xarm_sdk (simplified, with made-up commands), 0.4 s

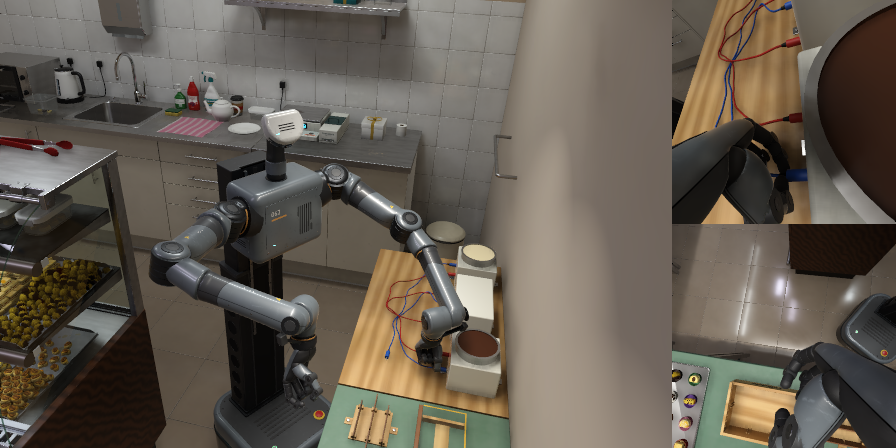R 604 -344 251, 81 -10 -58, -59 -20 -78, 13, tips 17 26 108, 26 67 109, 6 44 75, -13 40 67. L 624 163 33, 42 -14 -90, 79 -42 44, 0, tips 16 -37 107, 25 -54 109, 6 -45 66, -13 -42 58. Base. Camera 1265 -940 1254, -62 61 -49, 69 72 3
right.set_servo_cartesian([604.0, -344.0, 251.0, -126.5, -12.8, -87.6])
right.set_gripper_position(113)
right.move_thumb(17.0, 26.2, 107.7)
right.move_index(25.8, 66.8, 109.2)
right.move_middle(5.6, 44.0, 75.0)
right.move_ring(-13.1, 40.2, 66.7)
left.set_servo_cartesian([624.1, 163.3, 32.6, 153.9, -3.9, 63.8])
left.set_gripper_position(0)
left.move_thumb(16.2, -37.1, 106.5)
left.move_index(24.6, -54.1, 109.3)
left.move_middle(5.6, -44.6, 65.6)
left.move_ring(-13.5, -42.1, 58.2)
base.move(0.0, 0.0, 0.0)

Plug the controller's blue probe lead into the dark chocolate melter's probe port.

right.set_servo_cartesian([604.5, -343.7, 250.8, -126.5, -12.8, -87.6])
right.set_gripper_position(119)
right.move_thumb(17.0, 26.1, 107.6)
right.move_index(25.6, 66.2, 109.1)
right.move_middle(5.6, 43.7, 75.0)
right.move_ring(-13.3, 40.3, 66.4)
left.set_servo_cartesian([630.2, 168.1, 32.7, 152.7, -5.9, 64.0])
left.move_thumb(18.2, -41.3, 104.9)
left.move_index(24.6, -47.1, 105.3)
left.move_middle(5.6, -44.6, 64.4)
left.move_ring(-13.4, -42.6, 57.1)
base.move(0.1, 0.0, 0.0)
